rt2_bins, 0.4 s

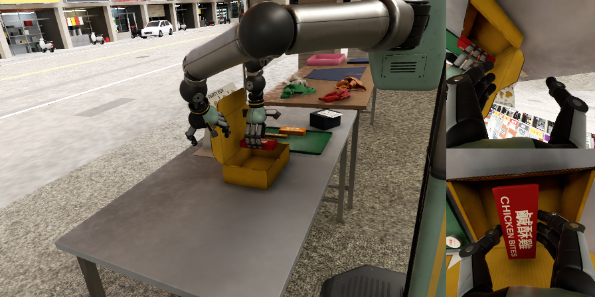R 520 2 133, 0 0 -100, 1 100 0, 53, tips 0 -38 145, 23 33 146, 0 33 147, -23 33 146. L 600 238 242, 20 -55 -81, 73 63 -25, 90, tips 0 55 145, 23 -53 147, 0 -53 147, -23 -53 147. Base. Camera 71 1092 614, 45 -80 -39, -89 -45 -9

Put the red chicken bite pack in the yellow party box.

0 134 167 77 128 128 127 177 128 128 128 128 128 128 128 128 128 128 128 128 128 128 128 128 128 128 72 128 128 128 128 128 128 128 128 128 128 128 128 128 128 128
